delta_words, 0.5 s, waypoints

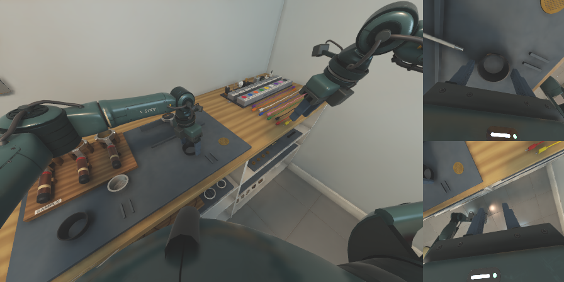R 259 230 348, -12 96 26, 90 0 43, 39. L -87 418 397, 1 100 0, 73 -1 -68, 81. Base. Camera 457, 0 70 72, 100 0 0

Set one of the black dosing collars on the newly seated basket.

R away 1 tipaway 0 L right 1 down 1 close 38 B500500500
